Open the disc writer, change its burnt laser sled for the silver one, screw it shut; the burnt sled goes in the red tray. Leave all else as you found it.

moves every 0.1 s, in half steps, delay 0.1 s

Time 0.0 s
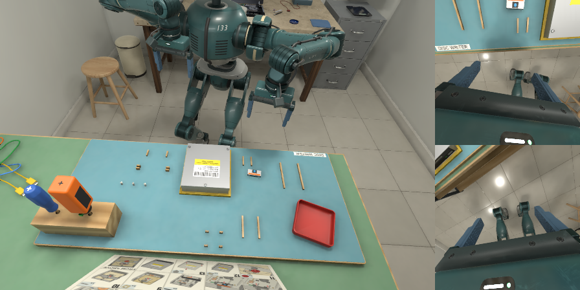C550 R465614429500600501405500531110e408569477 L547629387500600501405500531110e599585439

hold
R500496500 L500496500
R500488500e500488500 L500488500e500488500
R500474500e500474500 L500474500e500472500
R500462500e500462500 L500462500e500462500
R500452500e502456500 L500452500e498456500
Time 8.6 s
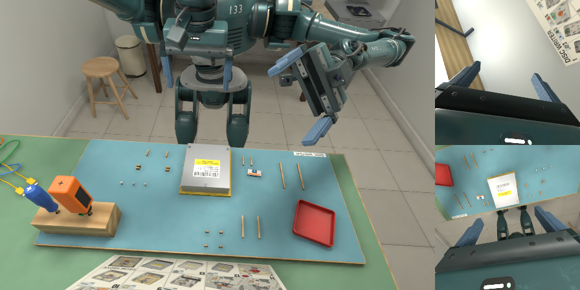C550 R492574353500600501400500503110e424529383 L529552315434493425556562445110e623570402

L468502553396528441500
L472524555400526441500
L478542555404524443500
L484562553408524445500
L492574550414526449500
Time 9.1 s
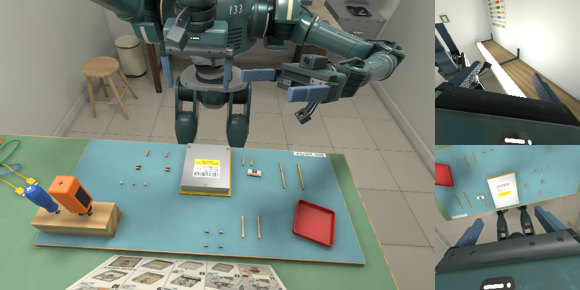C550 R492574353500600501400500503110e424528383 L521554329410482461543462419110e622579402

L499582544424526452500
L505584538433524456500
L511588534439524458500e498518504
L517584527447524462500e498524506
L521580523455524465500e498522506
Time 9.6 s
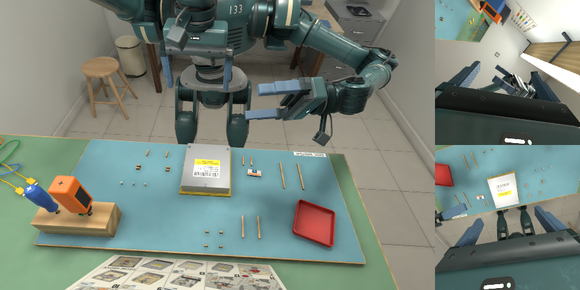C550 R492574353500600501400500503110e424529383 L521575340401506488499408461110e622584404

L521570519463522471500e498516504
L521560515471518475500e498512502
L518550511477514479500e500510504
L516538507483512485500
L510524506490508490500
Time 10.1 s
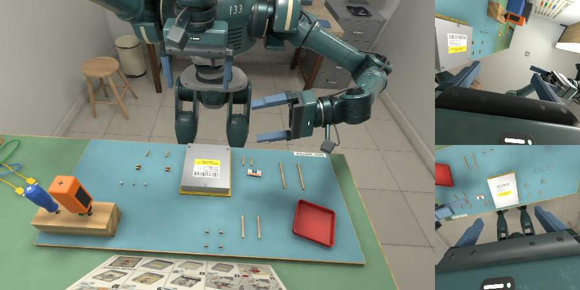C550 R492574353500600501400500503110e424529383 L526593345404530500470405495110e622589405

L504512504494504494500
L502504502
hold
hold
R479508485500514500460 L500528500502500500460
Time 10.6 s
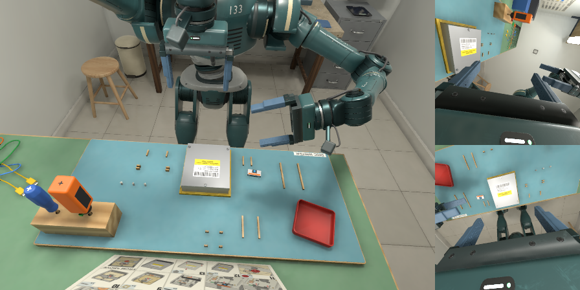C550 R492574353500600501400500503110e424529383 L528596346406534503466406501110e622589405

R455516469500530500460 L500558500502500500460
R434526454500546500461 L498584498500500500460
R424530446500554500500 L498594498500500500460
R418530443500558500500 L500588500500500502460
R416530443500558500500 L500570500500500500460
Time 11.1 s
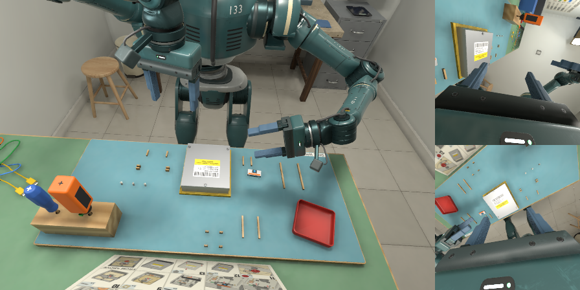C550 R478579343500600501407500537075e417532383 L528614346406534503466406501078e621595407

R414532441498558500500 L500550500500500500460
R416532441498558500500e470514507 L500530500500500500460
R418530441500558500500 L500514500500498500460
R418530443500558500500 L500504500500498500460
R416532443498558500500 L500500500500500500463
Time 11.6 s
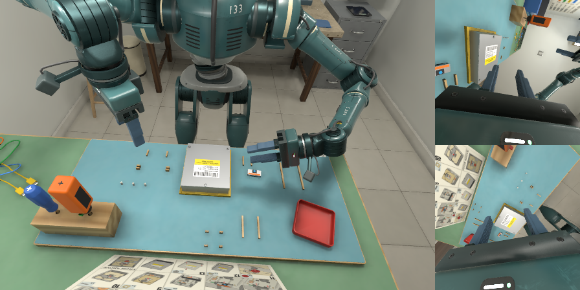C550 R456587327500600501439499579068e408536385 L528624346406534503466406501033e619600408

R416530441498556500500
R418530443500556500500
R424530444500554500500 L500500500
R432526452498548500500
R445520462498538502500
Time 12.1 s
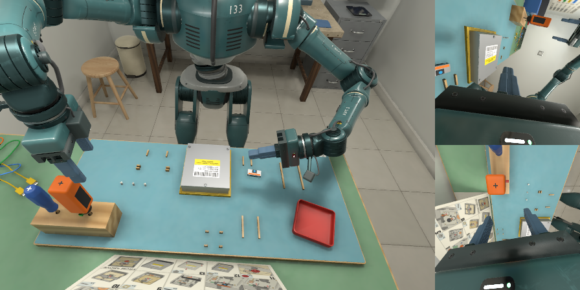C550 R435596313501600501485500599068e407543383 L528624346406534503466406501000e619600408

R463512475498526502500
R479508485500516500500
R492504492
hold
hold
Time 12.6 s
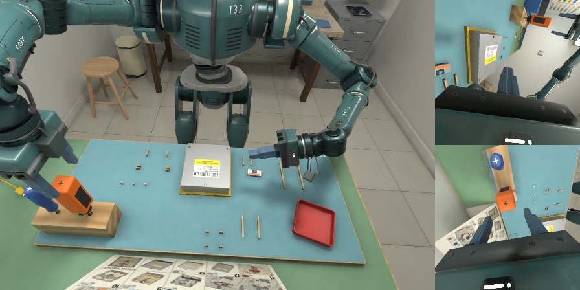C550 R428599308500600500503500600068e408546380 L528624346406534503466406501000e619600408

R500498500
hold
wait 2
R490518500500500500490
R478536501
R474560501500498500500
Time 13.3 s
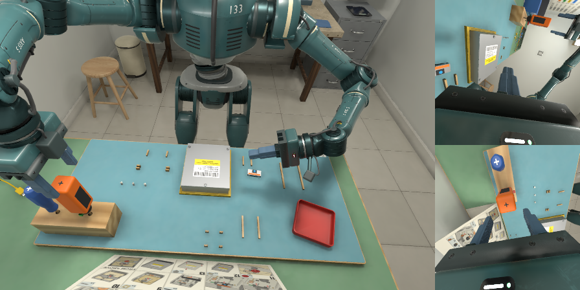C550 R427601308500600500503500600061e408547380 L528624346406533503467406501000e619600408

R478572501e482524505
R486580500
R496576500500500500494
R500558500
R500536500
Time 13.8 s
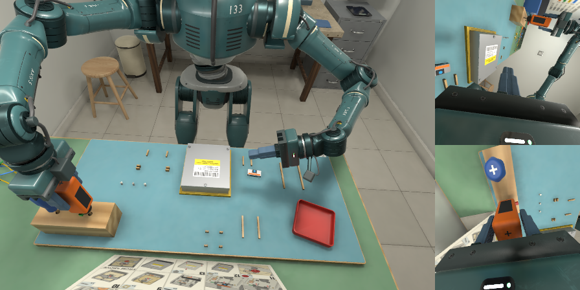C550 R423618308500600500502500600052e404554380 L528624346406534503466406501000e619600408

R500516500
hold
hold
R500500500500500500460
R500500500500500500460
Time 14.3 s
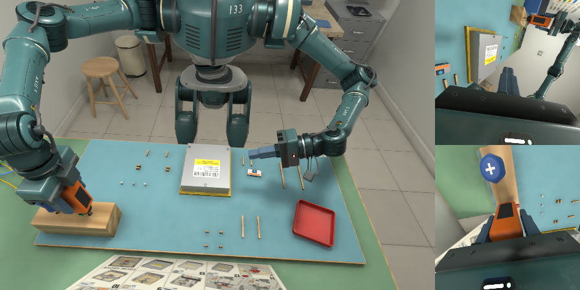C550 R423622308500600500502500600050e404556380 L528624346406534503466406501000e619600408

R500500500500500500460
R500500500500500500490
R500500500500500500490
R500500500500500500490
hold
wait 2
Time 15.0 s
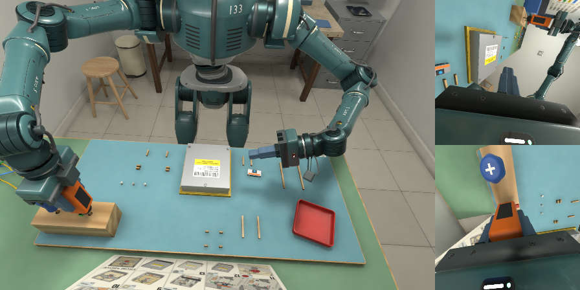C550 R423622308500600500502500600042e404556380 L528624346406534503466406501000e619600408

hold
R500472500
R500440500
R500406500498500500500
R504396504
R520414509
